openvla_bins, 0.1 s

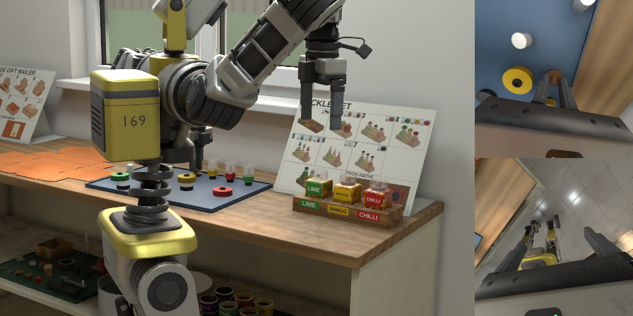R 164 -79 1441, -1 97 23, 37 21 -90, 110. L -130 28 2271, -1 97 23, 61 -17 78, 20. Base. Camera 1427, 1 -97 -23

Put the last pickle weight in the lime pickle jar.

128 128 128 128 128 128 255 128 128 128 128 128 128 20 128 128 128
